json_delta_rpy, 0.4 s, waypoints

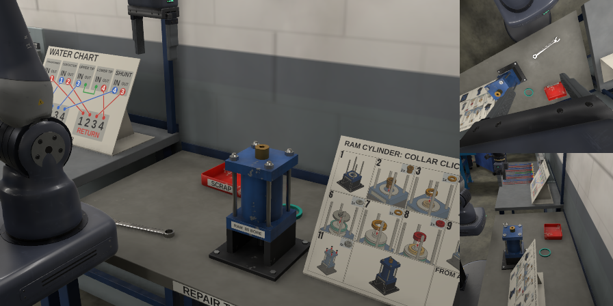R 355 -49 440, 0 0 -100, 15 99 0, 96. Base. Camera -528 -850 665, 77 53 -36, 57 -82 -2

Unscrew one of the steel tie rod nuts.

{"arm": {"position": {"x": 0.5, "y": -36.1, "z": -20.0}, "rotation": {"roll": 0.0, "pitch": 0.1, "yaw": -41.1}, "grip": 0.34}, "base": {"forward": 0.5, "left": -0.1, "turn_left": 0.0}}
